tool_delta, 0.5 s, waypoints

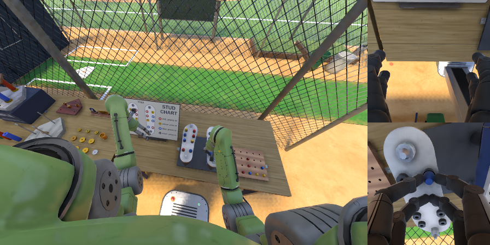R 172 721 284, 4 99 13, -94 0 33, 12, tips 18 -13 146, 18 15 146, -18 6 145, -18 -6 145. L -281 631 349, 0 100 0, 98 0 -18, 126, tips 18 74 147, 18 -74 147, -18 -74 147, -18 74 147. Base. Camera 917, 0 82 57, 100 0 0

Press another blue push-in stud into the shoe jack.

R504500517500499500488t500544464i501444446m500448443r500551443 L500500500500500500500 B500500500
